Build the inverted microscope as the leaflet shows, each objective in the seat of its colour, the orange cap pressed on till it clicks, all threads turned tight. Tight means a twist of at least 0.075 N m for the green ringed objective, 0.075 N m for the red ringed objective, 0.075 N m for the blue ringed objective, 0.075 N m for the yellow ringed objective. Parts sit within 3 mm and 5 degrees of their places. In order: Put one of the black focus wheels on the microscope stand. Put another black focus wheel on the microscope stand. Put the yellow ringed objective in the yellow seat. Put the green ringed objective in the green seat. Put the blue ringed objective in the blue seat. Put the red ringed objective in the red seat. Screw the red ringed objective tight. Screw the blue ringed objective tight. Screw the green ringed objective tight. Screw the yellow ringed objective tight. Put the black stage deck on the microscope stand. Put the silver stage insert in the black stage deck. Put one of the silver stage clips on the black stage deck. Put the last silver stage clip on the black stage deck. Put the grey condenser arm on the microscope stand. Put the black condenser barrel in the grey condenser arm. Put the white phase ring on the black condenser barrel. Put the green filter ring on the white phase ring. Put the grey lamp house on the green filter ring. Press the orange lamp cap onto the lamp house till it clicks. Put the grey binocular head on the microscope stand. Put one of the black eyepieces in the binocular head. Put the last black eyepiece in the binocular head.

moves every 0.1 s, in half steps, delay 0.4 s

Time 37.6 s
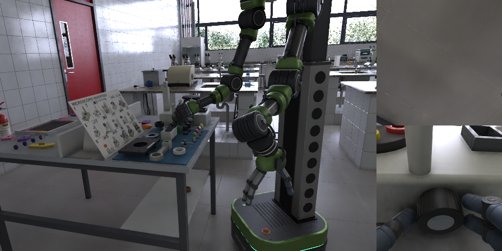C515 R490598641535541584593483469049t500467645i512532646m488533646e558540627 L554603424500600500597500525126t500575645i512426647m488426647e585527489

R497496488496502502500
R496490475493502502500
R501482466485506506500
R507474460476510509500
R517472460469516512500
R526474465466518515500
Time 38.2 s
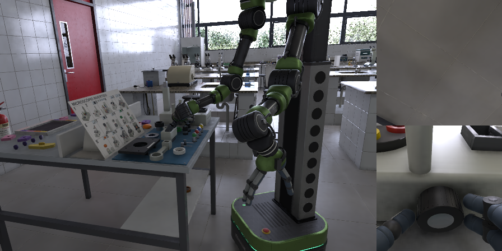C515 R490598640536542584593483469049t500466645i512533646m488533646e557540626 L554603424500600500597500525126t500575645i512426647m488426647e585527489

R529482472470516513500
R524488481477512510500
R516494489
hold
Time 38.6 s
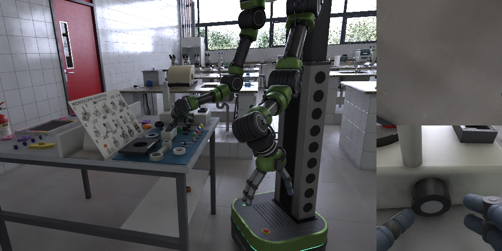C515 R491594633538554575592484465049t500466645i512533646m488533646e560541627 L554603424500600500597500525126t500575645i512426647m488426647e585527489

hold
hold
hold
R500496503 L502494504
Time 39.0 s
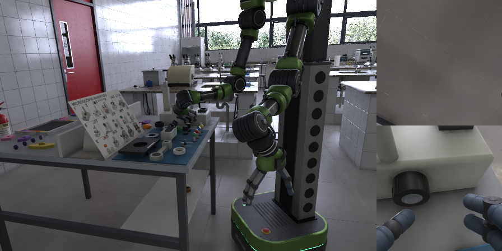C515 R495593629539565566591485462049t500466645i512533646m488533646e563543629 L554603424500600500597500525126t500575645i512426647m488426647e585527489

R500488503e496486499 L502486504e498486499
R500474503e497472498 L500472503e497472498
R502458501e497456498 L502456501e497454498
R502444501e497448498 L502442501e498446499
R502432501e498444499 L503430502e500444500
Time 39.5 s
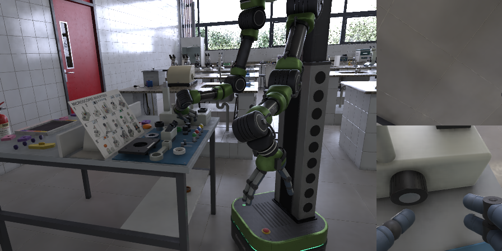C515 R495592629539565565591484461049t500466645i512533646m488533646e563542629 L554603424500600500597500525126t500575645i512426647m488426647e585527489

R500432503e498442499 L503432502e500444500
R502438504e497442498 L500436503e498442499
R502444504e497442498 L500442503e497440498
R502444501e497442498 L500442503e497440498
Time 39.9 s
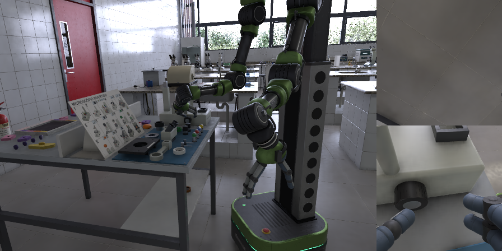C515 R494584629539565565591484461049t500466645i512533646m488533646e563535629 L554595424500600500597500525126t500575645i512426647m488426647e585520489

R502444501e497442498 L502442501e497440498
R502444501e497442498 L503442502e497442498
R500442503e497442498 L503440502e498442499
R500444503e496442499 L502442504e497442498
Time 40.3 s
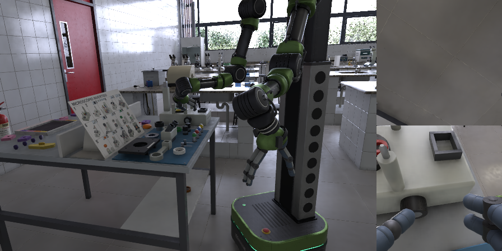C515 R495574629539565565591484461049t500466645i512533646m488533646e563526629 L554585424500600500597500525126t500575645i512426647m488426647e585511490

R500442503e497442498 L500440503e497442498
R502446504e497444498 L500444503e497442498
R503444502e497444498 L500442503e497442498
R503448502e497444498 L502448501e496440495
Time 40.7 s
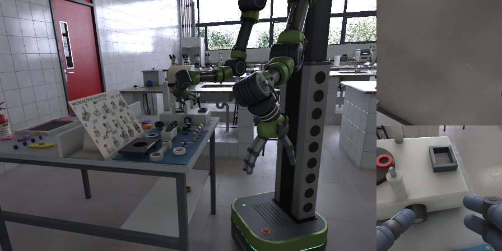C515 R494565629539565565591484461049t500466645i512533646m488533646e563517629 L554576424500600500597500525126t500575645i512426647m488426647e585502490

R502458501e495444496 L503456502e495440494
R500474503e494460498 L503472502e496456495
hold
hold
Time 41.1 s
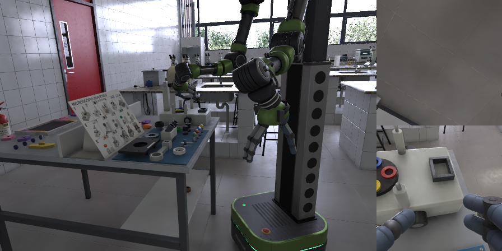C515 R495556629539565565591484461049t500466645i512533646m488533646e564508629 L554567424500600500597500525126t500575645i512426647m488426647e585493490

hold
R502498501497502500500
R508500496492504504500t500504500i500495500m500495500
R514508488484508508500
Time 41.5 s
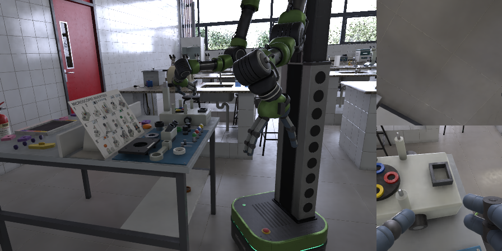C515 R494553629539565565591484461049t500466645i512533646m488533646e563503629 L554564424500600500597500525126t500575645i512426647m488426647e585487489

R526522475470516517500
R537540461458522526500i500499500m500499500
R547562448446530535500t500509499i500493499m500493499 L500496503
R555582441441532541500t500502500i500498500m500498500
R557598438439534544500t500508499i500493499m500493499
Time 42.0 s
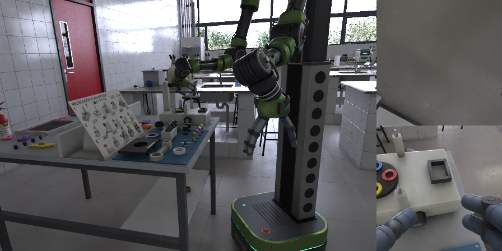C515 R495554627539569561590485460043t500469645i512529646m488529646e565503630 L554564424500600500597500525126t500575645i512426647m488426647e585487489

R557608438442532547500t500497501i500502501m500502501
R551606446447530543500
R544596455457526537500
R530570470470520527500i500502500m500502500
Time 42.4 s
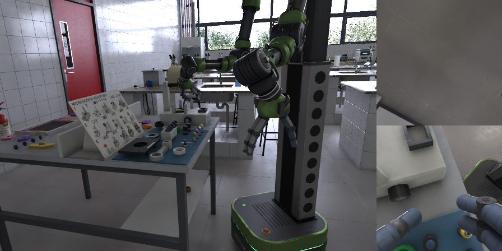C515 R502565618530590532586489449034t500474644i512525646m488525646e577507637 L554564424500600500597500525126t500575645i512426647m488426647e585487489

R519546482481512518500
R509524492490506510500
hold
hold
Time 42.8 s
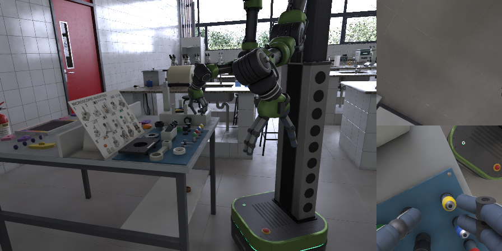C515 R510582608510599503579494439037t500472645i512526647m488526647e589508644 L554564424500600500597500525126t500575645i512426647m488426647e585487489

hold
hold
R498516499t500505500i500495500m500495500
R495534496502500501500
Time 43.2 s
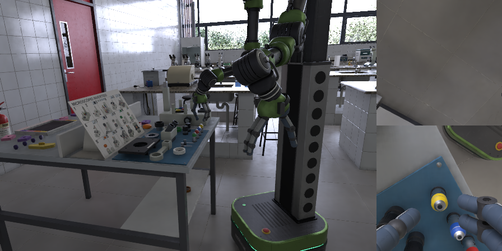C515 R511587606504600497576494436038t500472645i512527647m488527647e591508645 L554564424500600500597500525126t500575645i512426647m488426647e585487489

R495548496t500505500i500495500m500495500
R498550499t500505500i500495500m500495500
R502544501t500505500i500495500m500495500
R502534501t500505500i500495500m500495500
R500520503t500505500i500495500m500495500
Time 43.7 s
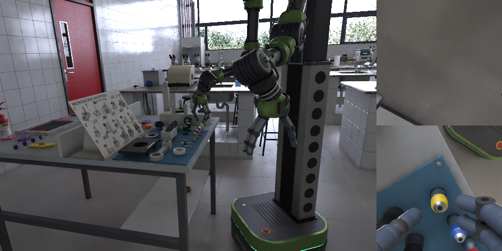C515 R511590606504600497576495436031t500476645i512523647m488523647e589508644 L554564424500600500597500525126t500575645i512426647m488426647e585487489

R502512504t500505500i500495500m500495500
Rt500505500i500495500m500495500
Rt500499500i500495500m500499500
Rt500503499i500498499m500497499
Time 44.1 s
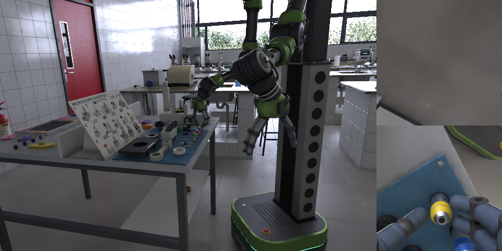C515 R510597605504600497576495436020t500481645i512518647m488518647e587508642 L554564424500600500597500525126t500575645i512426647m488426647e585487489

Rt500508497i500495498m500494498
Rt500512495i500493497m500492497
Rt500509497i500494498m500493498
R502496501t500509497
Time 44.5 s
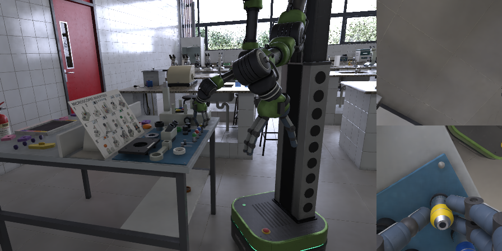C515 R510598606504600497576495436015t500483646i512515647m488516647e587508642 L554564424500600500597500525126t500575645i512426647m488426647e585487489

R502488501i500493497m500492497
R497474508
R488454519
R475432536
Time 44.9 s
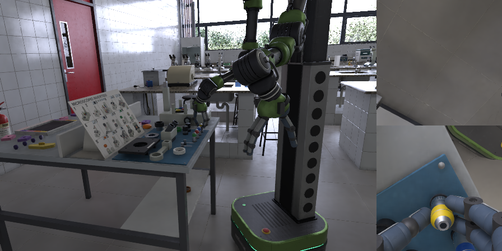C515 R510598606504600497576495436013t500485645i512514647m488515647e587508642 L554564424500600500597500525126t500575645i512426647m488426647e585487489

R462416554t500509496
R450406570t500511496i500492498m500491497
R440406583t500512495i500491497m500490496
R434408591m500489496
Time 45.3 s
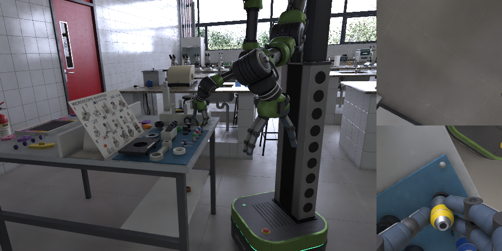C515 R509594607504600497576495436013t500485645i512514646m488515647e589508643 L554564424500600500597500525126t500575645i512426647m488426647e585487489

R429414597499500502500
R429420601
R428428606
R427440610
